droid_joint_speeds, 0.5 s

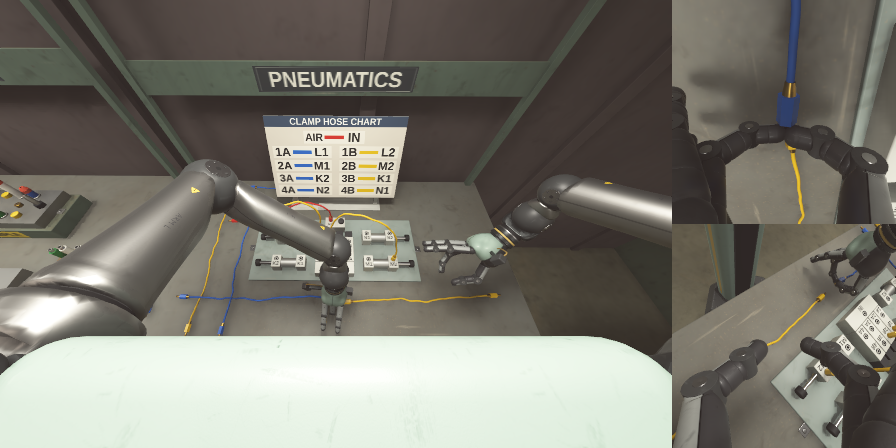R joints 83 73 -112 100 -66 40 56, 340 -317 221, -35 64 -68, 60 72 35, 30, tips 0 -24 145, 23 102 129, 0 23 147, -23 102 130. L joints 74 3 -126 101 -56 -20 -4, 315 2 44, -4 0 -100, 99 -16 -3, 0, tips 0 9 128, 23 -89 140, 0 -6 130, -23 -90 139. Torso joints 924. Base. Head 0 57. Camera 125 -2 817, 54 0 -84, 0 -100 0

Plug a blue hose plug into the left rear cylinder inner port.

[0.00, 0.00, 0.00, 0.00, 0.00, 0.00, 0.00, 0.76, 0.000, 0.000, 0.000, 0.000, 0.000, 0.000, 0.000, 0.000, 0.000, 0.000, 0.000, 0.000, 0.20, -0.29, -0.07, 0.30, 0.08, -0.20, -0.62, 1.00, 0.000, 0.000, 0.000, 0.000, 0.010, 0.006, 0.000, 0.000, 0.000, 0.000, 0.017, 0.010, 0.000, 0.000, 0.000, 0.000, 0.00, 0.00]
